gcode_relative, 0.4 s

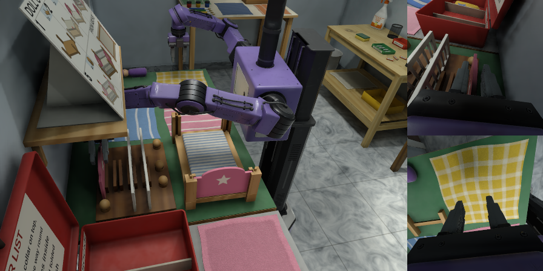R 350 -370 122, 0 0 -100, -100 -9 0, 43. L 636 309 118, -10 91 -41, 99 11 0, 26. Base. Camera 442 1027 793, -13 -76 -63, -99 13 5

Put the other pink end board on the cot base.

T2 G91 G1 X-0.2 Y-0.3 Z-1.4
